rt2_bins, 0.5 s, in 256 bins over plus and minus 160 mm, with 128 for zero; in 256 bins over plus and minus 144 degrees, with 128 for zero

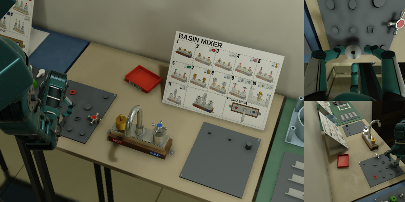R 443 292 72, 0 -1 -100, -34 -94 1, 56, tips 0 -36 152, 32 18 153, -32 18 152. Base. Camera -327 -645 1383, 57 37 -73, 55 -84 0

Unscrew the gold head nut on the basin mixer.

0 155 66 172 125 132 127 155 128 126 129 128 128 128 128 128 128 128 128 128
